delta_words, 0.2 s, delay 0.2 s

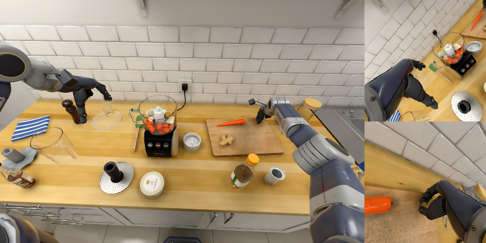R 448 614 599, 0 100 0, 42 0 91, 10, tips 16 31 124, 24 52 125, 7 60 125, -10 40 64, -21 39 58. L -284 319 369, 0 100 1, -29 0 -96, 96, tips 15 12 123, 23 -106 124, 6 -106 125, -10 -40 66, -21 -39 60. Base. Head 2 46. Camera 655, 0 72 69, 100 0 0

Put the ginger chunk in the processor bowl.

R right 1 up 36 close 10t501509498i499496499m499494498r500500495l500500496 L right 0t500500500i499500500m500500500r500500500l501500500 B500500500 E500500
